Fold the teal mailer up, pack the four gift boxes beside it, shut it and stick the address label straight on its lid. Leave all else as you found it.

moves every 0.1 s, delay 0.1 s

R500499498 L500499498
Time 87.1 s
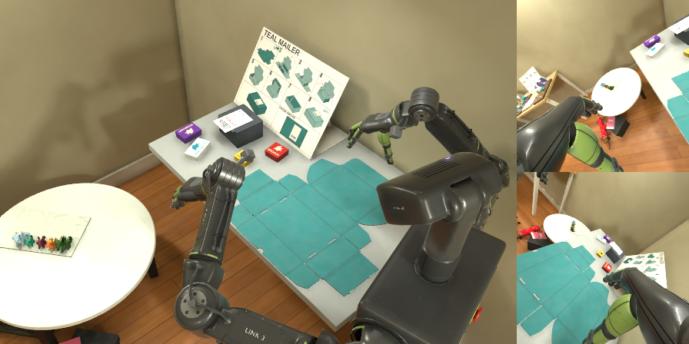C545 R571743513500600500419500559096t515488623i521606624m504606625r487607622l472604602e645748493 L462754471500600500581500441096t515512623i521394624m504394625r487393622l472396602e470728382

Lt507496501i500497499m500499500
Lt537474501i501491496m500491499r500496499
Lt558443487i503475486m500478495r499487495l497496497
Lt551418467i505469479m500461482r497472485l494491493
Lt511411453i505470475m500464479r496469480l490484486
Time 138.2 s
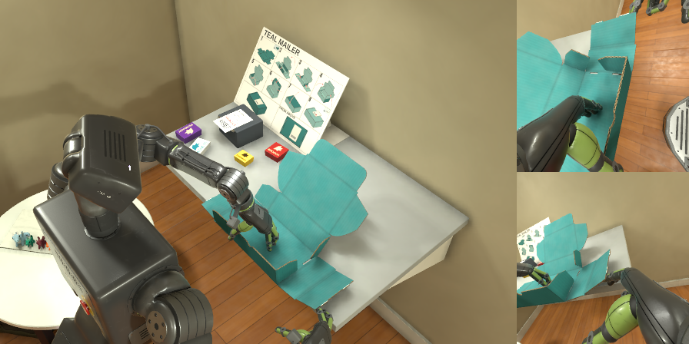C545 R522802424456549575586500551096t515488623i523605625m506607625r490540566l478539560e464781324 L490802482471596503405471507096t515509623i521394624m504394625r487393621l472396602e418747526

R505469537504482502500i500501499
R509480544505482504500i501502499
R515489547505485505500e546511549 Lm502500502
R521495545504488505500e539509554
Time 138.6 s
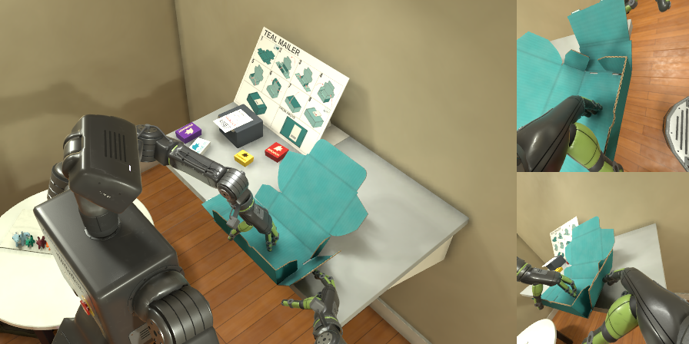C545 R525790440435543563569500572096t515488623i523605624m506607625r490540566l478539560e487782333 L490802482471596503405471507096t515509623i521394624m504394625r487393621l472396602e418747526

R523498540500492507500 Lt500499501m502499502
R523501534496497510500 L495509500
R519503526492502512500 Lm501498501
R514504520489505513500i501500500
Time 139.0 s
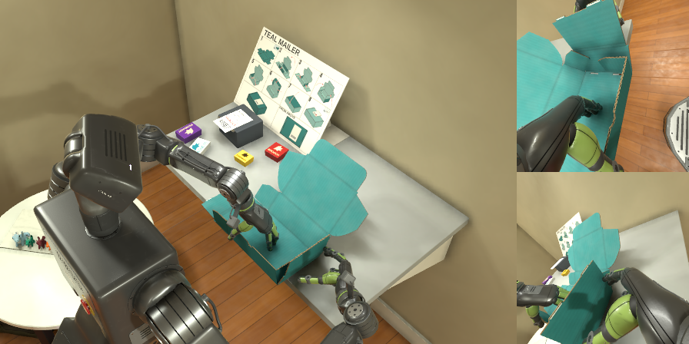C545 R535790455424535555562510578096t515488623i524606624m506607625r490540566l478539560e502783354 L491802482471596503404471507096t516511623i521394624m505395626r487393621l472396602e418747526

R513504518488506514500i501499500
R513504519488506514500i500499500 Lm501497501
R513505519488505514500i499500500
R513506518488504514500i499501500 Lm500497500
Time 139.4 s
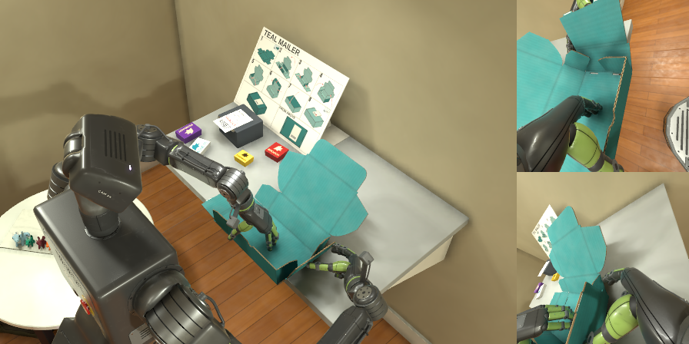C545 R541792463422528556563537568096t514487623i524605624m506607625r490540566l478539560e510780363 L491802482471596503404471507096t516510623i521394624m505395626r487393621l472396602e418747526

R513507517489503514500
R510507518490502513500 Lm500496500
R500504519494499509500 L495509500t499498500
R489499519500496504500t502502500
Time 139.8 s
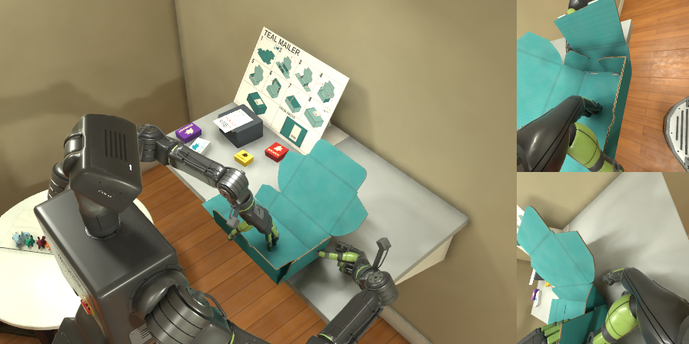C545 R546795471419520555555559559096t514487623i523606624m506607625r490540566l478539560e516776374 L490802482471596503405471507096t516510623i521394624m504395625r487393621l472396602e418747526

R481492511506497500500
R475488501508500498500 Lt499498500
R470490492506503495500 Lt499498501m500495501
R467494491502506492500t501500500
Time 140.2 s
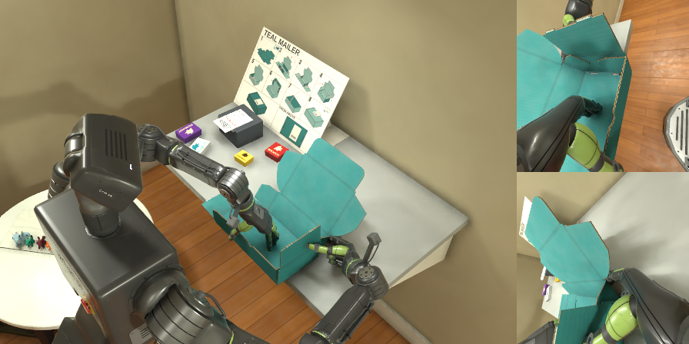C545 R537792474418516554553554565096t516489623i523606624m506607625r490540566l478539560e514778376 L491802482471596503405471507096t516509623i521394624m504395625r487393621l472396602e418747526

R471501498497508489500t501501500 L495510500
R478507505495509487500m500498501 L495510500m500494501
R484511505495507489500t499502501 Lt499498500
R486513502496505492500t498502501m499497501
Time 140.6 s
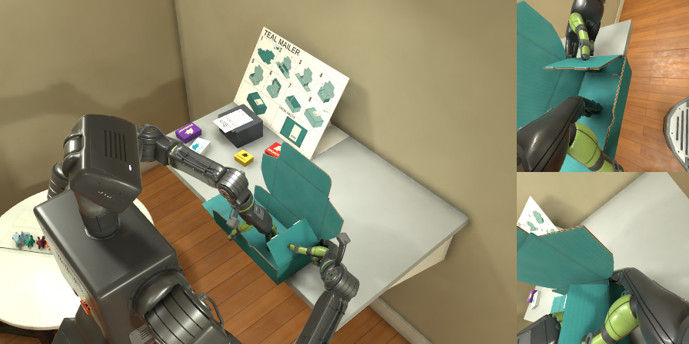C545 R528793473428531563569546556096t519490623i524607624m507608625r490540566l478539560e507783365 L491802482471596503404471507096t515510623i521394624m504395625r487393621l472396602e418747526

R491511500497502495500t496502501 Lt500498500
R494507500t495502500i500498501m499496501 Lm501493500
R496504500499500500500m498496501
Rt494502500i500497501 Lt500499500m501492500
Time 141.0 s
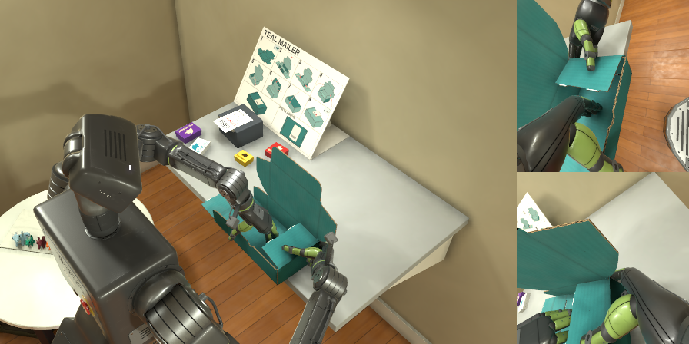C545 R526795474433537564573543553096t519491623i524608623m507608625r490540566l478539560e505784363 L491802482472596503404472507096t515508623i521394624m504395626r487393621l472396602e418747526

Rm498496500 Lm500492500
Rt494503500i499495501m498495500 Lm500491500
Rt493503500i499496501
hold
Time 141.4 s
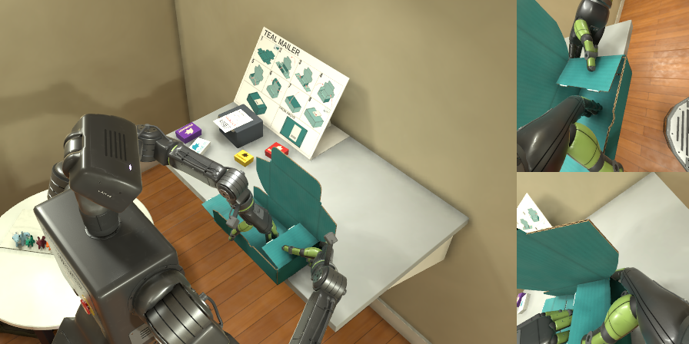C545 R526795474433536564574543553096t517492623i524605624m507608625r490540566l478539560e505784363 L491802482472596503404472507096t516508623i521394624m504395626r487393621l472396602e418747526

Ri499495502m498494501 Lt499499501m500491500
Rt494502500i499493502 Lm500490500
R497504499m498494502
Rt494502500m498494502 Lm500490499
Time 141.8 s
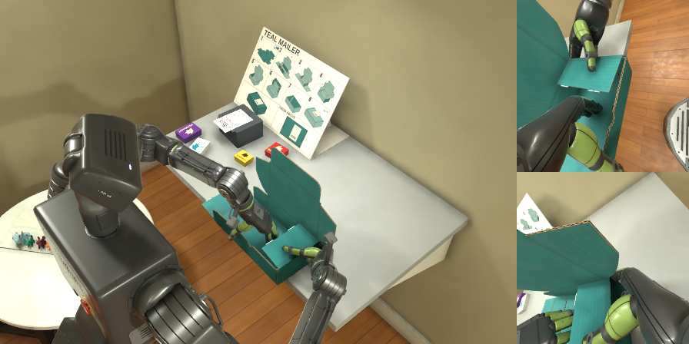C545 R526795474433537565574543553096t516492623i523603625m506607625r490540566l478539560e505784363 L491802482472596503404472507096t516510623i521394624m504395626r487393621l472396602e418747526

Ri500495501 Lt499498500
Ri500494501m498494501 Lm500490499
Ri500494502 Lm500489499
Ri499494502m499494501
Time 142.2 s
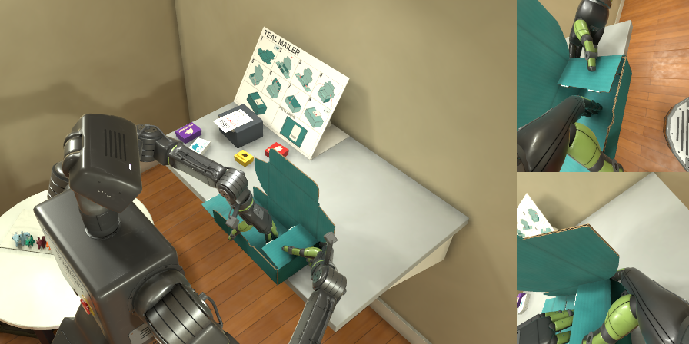C545 R526795474433537565574543552096t516492623i524600625m506607625r490540566l478539560e505784363 L490802482472596503404472507096t515509623i521394624m504395626r487393621l472396602e418747526

Rt494502500i499493502 L495505499t499494502i500507501m500503500r500509500l500506503
Ri499491502 L494488499t500495501i500512501m500510500r500512500l501509505
L498471497499501502500t500496501i500514501r500512500l501510505e506484504
L509464495498504494500t500499500i500511500m500511500r500512500l500511504
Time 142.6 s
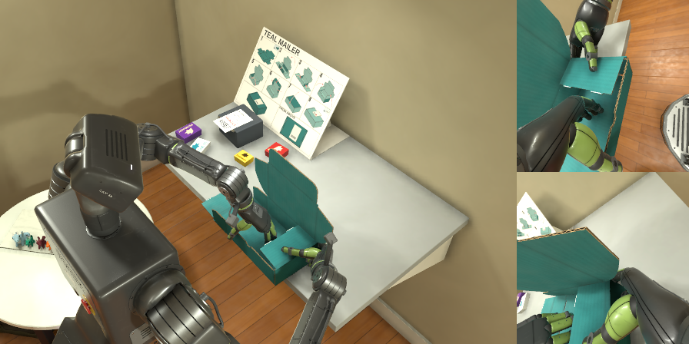C545 R525796474433537564573543553095t515490623i523595627m506603626r490540566l478539560e504784363 L489799482469595502405469508087t515504624i521404626m504400626r487403621l472403606e418746527

Ri499498500m499499500 L516469493497507489500t500501500i500509500m500511500r500510500
Rt495503500 L519476493497509486500i500504500m500511500r500505500l500504501
Rt496503500i499499500m499500500 L520480494497509484500i500503500m500505500r500503500l500501500
Rm500501500 L520482494496509484500t500497501i500501500m499500500
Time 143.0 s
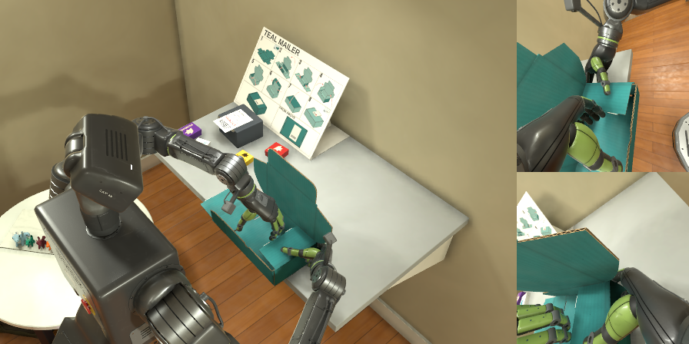C545 R525796474432536564573543553094t514491623i523595627m505603626r490540566l478539560e504784362 L497786479487599501403487519076t516505624i521414626m504414626r487413622l472412609e418742528

L519482494496509484500t500484501i500507499m500502499l500501500
Rt497503500i500499500m500501499 L517484494496509484500t500472501i500513499m500506499
Rt497502500 L515485494495509484500t500498499i500499500m500502500
Rt498502500m501502499 L512489493494509485500t500504499i500496500
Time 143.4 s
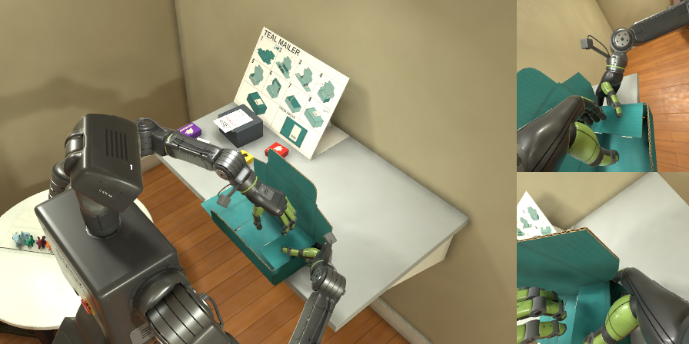C545 R525796474432536564573543553094t514491623i523596626m505605625r490540566l478539560e504784362 L507779476511599495406512533051t515486626i521423625m504417625r487414622l472413609e416743528

Rm501502500 L508492492493510486500t500509498i500492500
L504496491493512488500t500499499
L501499490492513488500
Rt498502500 L500500490492512488500
